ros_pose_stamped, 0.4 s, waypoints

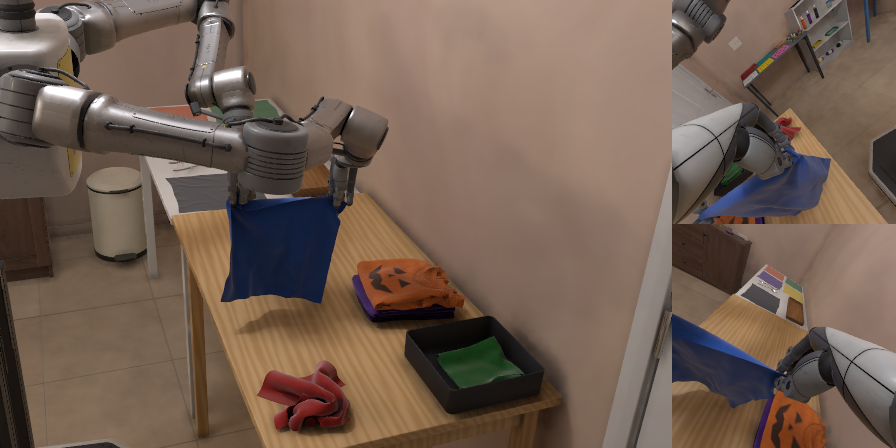R 652 -8 1051, -7 3 -100, 10 99 2, 0, tips 18 48 132, 25 60 135, 6 60 134, -11 55 131. L 435 -7 1076, 0 -2 -100, -1 100 -2, 0, tips 18 -48 132, 25 -60 135, 6 -59 135, -11 -55 131. Base. Camera 267 -1480 1747, 23 87 -44, 97 -23 4
right_pose: {position: {x: 0.6524, y: -0.0081, z: 1.0508}, orientation: {x: -0.050, y: -0.998, z: -0.012, w: 0.037}}
right_gripper: {position: 0.0000}
right_thumb: {thumb_x: 0.0182, thumb_y: 0.0476, thumb_z: 0.1324}
right_index: {index_x: 0.0252, index_y: 0.0600, index_z: 0.1352}
right_middle: {middle_x: 0.0061, middle_y: 0.0596, middle_z: 0.1343}
right_ring: {ring_x: -0.0113, ring_y: 0.0555, ring_z: 0.1311}
left_pose: {position: {x: 0.4355, y: -0.0065, z: 1.0764}, orientation: {x: 0.004, y: -1.000, z: 0.008, w: 0.000}}
left_gripper: {position: 0.0000}
left_thumb: {thumb_x: 0.0182, thumb_y: -0.0476, thumb_z: 0.1323}
left_index: {index_x: 0.0251, index_y: -0.0597, index_z: 0.1352}
left_middle: {middle_x: 0.0057, middle_y: -0.0586, middle_z: 0.1345}
left_ring: {ring_x: -0.0115, ring_y: -0.0551, ring_z: 0.1311}
base: {forward: 0.0000, left: 0.0000, turn_left: 0.000}

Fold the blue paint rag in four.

right_pose: {position: {x: 0.6595, y: -0.0114, z: 1.0656}, orientation: {x: -0.006, y: -1.000, z: 0.000, w: 0.004}}
right_thumb: {thumb_x: 0.0192, thumb_y: 0.0606, thumb_z: 0.1274}
right_index: {index_x: 0.0231, index_y: 0.0489, index_z: 0.1311}
right_middle: {middle_x: 0.0060, middle_y: 0.0557, middle_z: 0.1328}
right_ring: {ring_x: -0.0113, ring_y: 0.0554, ring_z: 0.1312}
left_pose: {position: {x: 0.4289, y: -0.0121, z: 1.0688}, orientation: {x: 0.003, y: -1.000, z: 0.001, w: -0.001}}
left_thumb: {thumb_x: 0.0191, thumb_y: -0.0612, thumb_z: 0.1264}
left_index: {index_x: 0.0230, index_y: -0.0498, index_z: 0.1312}
left_middle: {middle_x: 0.0064, middle_y: -0.0553, middle_z: 0.1333}
left_ring: {ring_x: -0.0115, ring_y: -0.0553, ring_z: 0.1312}
base: {forward: -0.0002, left: 0.0000, turn_left: 0.000}
